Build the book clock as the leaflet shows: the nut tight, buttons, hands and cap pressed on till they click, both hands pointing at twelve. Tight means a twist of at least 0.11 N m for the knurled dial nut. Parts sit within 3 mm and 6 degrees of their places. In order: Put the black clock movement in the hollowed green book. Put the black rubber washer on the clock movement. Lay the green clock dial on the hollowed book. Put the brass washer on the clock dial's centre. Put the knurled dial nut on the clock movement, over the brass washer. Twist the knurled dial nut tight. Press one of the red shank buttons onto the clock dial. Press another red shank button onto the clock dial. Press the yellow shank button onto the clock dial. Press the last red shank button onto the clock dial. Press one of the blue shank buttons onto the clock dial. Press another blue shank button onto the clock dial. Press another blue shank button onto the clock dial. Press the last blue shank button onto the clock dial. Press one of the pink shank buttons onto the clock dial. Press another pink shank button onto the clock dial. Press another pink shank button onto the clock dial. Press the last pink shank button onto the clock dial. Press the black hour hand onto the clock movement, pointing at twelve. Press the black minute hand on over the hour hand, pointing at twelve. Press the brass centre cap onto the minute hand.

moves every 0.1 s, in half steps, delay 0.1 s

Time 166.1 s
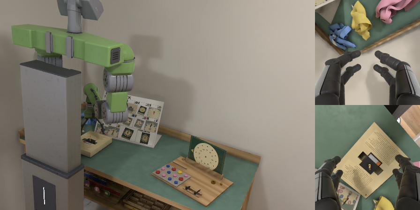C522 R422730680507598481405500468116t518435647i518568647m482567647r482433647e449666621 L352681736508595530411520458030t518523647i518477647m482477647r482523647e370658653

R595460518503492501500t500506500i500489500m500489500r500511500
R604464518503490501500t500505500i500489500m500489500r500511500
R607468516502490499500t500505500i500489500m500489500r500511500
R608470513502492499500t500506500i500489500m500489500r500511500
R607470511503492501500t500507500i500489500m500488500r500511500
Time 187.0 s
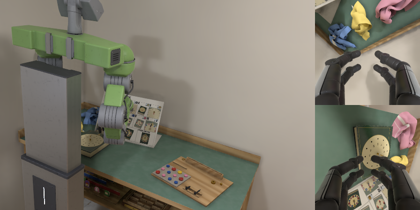C522 R442722667454586524424449539016t518484647i518516646m482516647r482484647e466676575 L353681735507595530411520458030t518523647i518477647m482477647r482523647e370658653

hold
hold
hold
R502502496
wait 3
Rt500497501i500503501m500503501r500497501
Rt500483504i500517504m500517504r500483504
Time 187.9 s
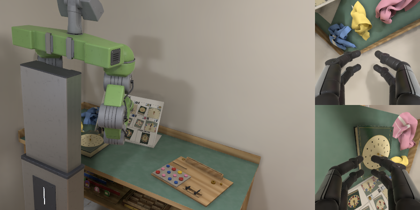C522 R442723667454586523424449539016t518484647i518516646m482516647r482484647e466676575 L353681735507595530411520458030t518523647i518477647m482477647r482523647e370658653

Rt500465504i500537504m500538504r500463504
Rt500456500i500548500m500549499r500451499
Rt500463496i500541496m500541495r500459495
Rt500478496r500476495
Rt500488497m500510497
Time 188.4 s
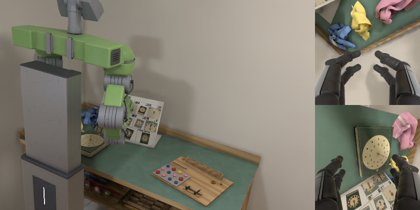C522 R442723667454586523424449539124t518430648i518571648m482571648r482429648e466676575 L353681735507595530411520458030t518523647i518477647m482477647r482523647e370658653

hold
Rt500497499
Rt500501500
R511496496497504499500t500508500i500495500m500494500r500506500 L511504496502496499500t500495500i500505500m500505500r500495500
R532492495492510498500t500513500i500489500m500489500r500511500 L531514489501488497500e515518486
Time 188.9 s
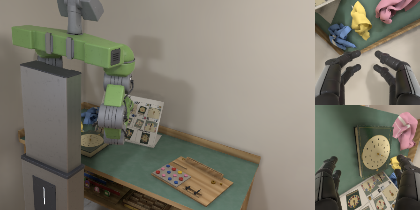C522 R442723667455586523424449540126t518428647i518572647m482572647r482428647e466676575 L353681735507595530412520457028t518522647i518478647m482478647r482522647e370659652

R553492494487516498500t500511500i500489500m500488500r500511500 L551530484496480493500t500495500i500505500m500505500r500495500e520526479
R569498494485522498500t500509499i500490499m500489499r500510499 L565550480493476488500t500495500i500505500m500505500r500495500e520528472
R577504496483524494500t500506500i500490500m500489500r500510500 L568560481488476484500t500495500i500505500m500505500r500495500e519522477
R580506497483526494500t500505500i500489500m500488500r500511500 L560556483482478481500t500495500i500505500m500505500r500495500
R581508496483528494500t500505500i500489500m500488500r500512500 L550550487477482477500t500495500i500505500m500505500r500495500
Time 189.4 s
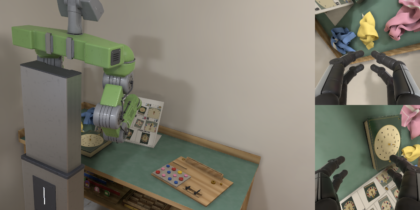C522 R458723666461590519431457558097t518443647i518556647m482555647r482444647e467674578 L367692732511596525423524441013t518514647i518485647m482485647r482514647e374664647

R581510496483528494500t500506500i500489499m500488496r500511499 L543544486474486476500t500495500i500505500m500505500r500495500
R580512497483528494500t500508500i500489493m500488490r500511493 L538540486473488474500t500495500i500505500m500505500r500495500
R581512496484528493500t500508500i500488488m500487485r500512487 L535536488473488474500t500495500i500505500m500505500r500495500
R583514495485528495500t500509497i500488486m500489489r500512486 L533534490472490477500t500495500i500505500m500505500r500495500
R583514495485528495500t500509493i500489491m500490494r500511491 L532534491471490478500t500496499i500506498m500506498r500494498
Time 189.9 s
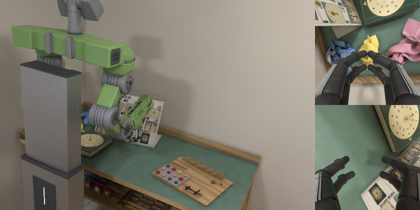C522 R482726665469594514450471582062t518455646i518534635m482531633r482466635e470671586 L380705728532595502438522424000t518506647i518492647m482493647r482507647e374660652

R584516497487528494500t500509490i500490495m500492498r500510496 L532534491471492478500t500486493i500520490m500520490r500480490
R584516497487528494500t500511487i500492498m500494499 L530532492471492478500t500476485i500534478m500533478r500467478
R584518497487530494500t500511490r500505499 L528534493471492478500t500470480i500541469m500540469r500460469
R585518498487530494500t500508495 L526534494471492478500t500471480m500540469
R587520497490530494500t500506499 L524534493472494480500i500540469
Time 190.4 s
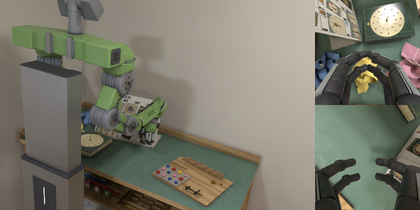C522 R503731665475596510470483594036t518471631i518523631m482524631r482476631e476671593 L388714726549585481447512416000t518504646i518494646m482495646r482504646e372657661

R590520498491530496500t500499502m500499500e519498517 L522532494473496481500e490504546
R589520496491532496500t500503500 L518530494477496485500
R590522498491532496500 L513528495482496490500
R590522498492530498500 L509520495489498493500
R590524498493530500500
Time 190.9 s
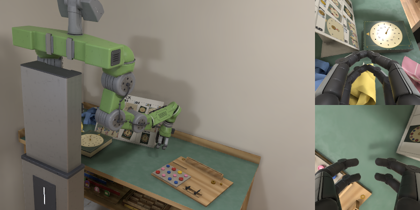C522 R529737664479598507500493600030t518476631i518523630m482523631r482477630e490669603 L393722725562571465451500413000t518503646i518494646m482495646r482505646e369657673

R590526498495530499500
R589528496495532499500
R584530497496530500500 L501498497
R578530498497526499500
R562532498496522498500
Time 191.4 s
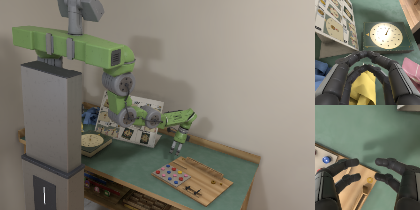C522 R552745664479598507527499596030t518477631i518523630m482523631r482477630e507665612 L393722725562571465451500413000t518503646i518494646m482495646r482505646e369658673

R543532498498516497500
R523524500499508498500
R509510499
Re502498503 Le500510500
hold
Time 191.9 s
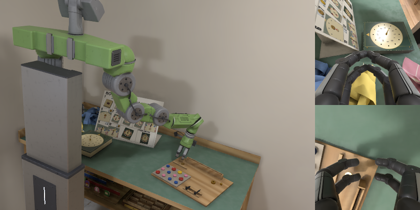C522 R558750664480598507534501594030t518477631i518523630m482523631r482477630e513664615 L393722725562571465451500413000t518503646i518494646m482495646r482505646e369658673

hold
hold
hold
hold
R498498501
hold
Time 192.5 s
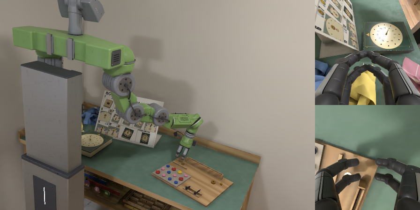C522 R558750664480598507534500594030t518477631i518523630m482523631r482477630e513664615 L393722725562571465451500413000t518503646i518494646m482495646r482505646e369659673

hold
hold
R497492490501492502500
R495484484502482503500
R497482479502474503500
R496486474501468506500
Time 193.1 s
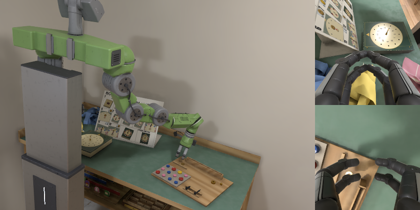C522 R558749663479598506528500596030t518477631i518523630m482523631r482477630e513664614 L393722725562571465451500413000t518503646i518494646m482495646r482505646e369659673

R494490471501464506500
R494492471501464506500
R494496471500464507500
R497498472498462508500
R496500470498462508500
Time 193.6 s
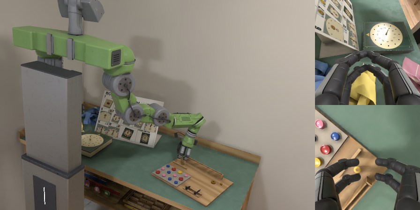C522 R556747655472596498493500600030t518477631i518523630m482523631r482477630e515663613 L393722725562571465451500413000t518503646i518494646m482495646r482505646e369659673

R497502472499464505500
R498504473499468505500
R497506476499470505500
R498510480498476504500
R496512486499482503500
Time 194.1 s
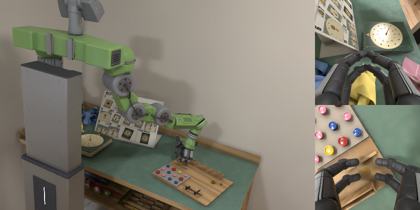C522 R556748648469594488463500593030t518477631i518523630m482523631r482477630e516663614 L393722725562571465451500413000t518503646i518494646m482495646r482505646e369659673

R499506494
R500502496
hold
hold
hold
hold
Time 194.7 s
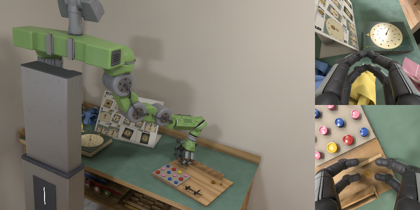C522 R556750647469594486458499591030t518477631i518523630m482523631r482477630e516663614 L393722725562571465451500413000t518503646i518494646m482495646r482505646e369659673

R498498497500490500500
R498496497499482498500
R500498496499482498500
R500500496500486500500
R501500497500490500500
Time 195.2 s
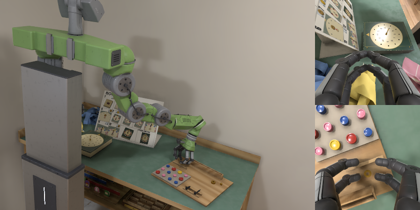C522 R556750646471594482448500585030t518477631i518523630m482523631r482477630e516664614 L393722725562571465451500413000t518503646i518494646m482495646r482505646e369659673

hold
R499498498
hold
Rt500502500i500497500m500497500r500503500
R496504493t500505500i500495500m500495500r500505500
R494512490m500495500
R495516491t500504500i500495500m500495500r500505500
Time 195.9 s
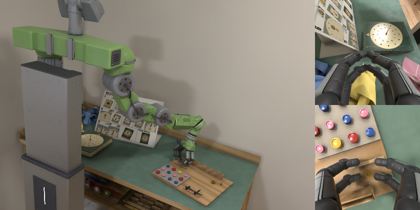C522 R556751646471594481446500584024t518480631i518520630m482519631r482480630e515665614 L393722725562571465451500413000t518503646i518494646m482495646r482505646e369659673

R498514497t500503500i500495500m500495500r500505500
R499510498t500503500i500495500m500495500r500505500
R499508498t500503500i500495500m500495500r500505500
Rt500504500i500495500m500496501r500505500
Rt500504500r500501500
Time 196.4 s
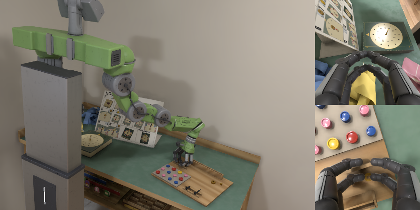C522 R556753645472594481446500584012t518485631i518513630m482512629r482487631e516665615 L393722725562571465451500413000t518503646i518494646m482495646r482505646e369659673

Rt500504500m500499501r500499500
Rt500500499i500498499m500499500r500504498
Rt500502497i500493496m500494497r500509495
Rt500505495i500489493m500490494r500514492
Rt500506496m500491495
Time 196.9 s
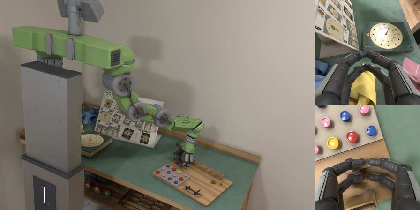C522 R556754645472594482446500584001t518489629i518506628m482507628r482491629e516665614 L393722725562571465451500413000t518503646i518494646m482495646r482505646e369659673

Rt500505498i500493497m500493497r500509496
R496496498t500499503i500507504m500505504r500496503
R496494498
R499490498r500497503
R499484498
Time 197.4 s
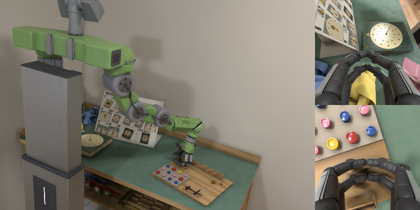C522 R555753645472594482446500584002t518490630i518509630m482509630r482491630e515665614 L393722725562571465451500413000t518503646i518494646m482495646r482505646e369659673

R499480498
R498482497
hold
hold
R499498498
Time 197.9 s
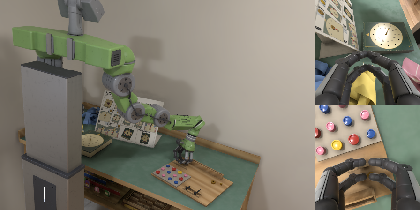C522 R555750645471594481446500584004t518490630i518510630m482510630r482490631e515665614 L393722725562571465451500413000t518503646i518494646m482495646r482505646e369659673

hold
Rt500497500i500503500m500503500r500497499
R501496497500492500500t500491500i500508500m500508500r500491499
R500496496500484500500t500487501i500512500m500512500r500487500
R500496496500482500500t500491500
R498500497500486500500t500495500
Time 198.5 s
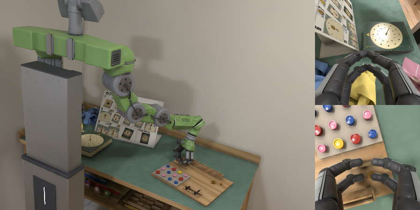C522 R556749645472594480441500581019t518482631i518517630m482517630r482483630e514665614 L393722725562571465451500413000t518503646i518494646m482495646r482505646e369659673

R499500498500492500500
Rm500501500
hold
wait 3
R498498497
hold
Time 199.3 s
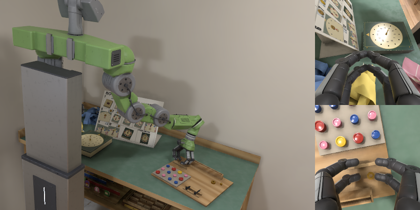C522 R556750645474594478436500577030t518477631i518523630m482523631r482477631e514665614 L393722725562571465451500413000t518503646i518494646m482495646r482505646e369659673

hold
hold
R497504502t500506500i500495500m500495500r500505500
R493510509
R494514506m500495500r500505500
R497516502t500503500i500495500m500495500r500505500
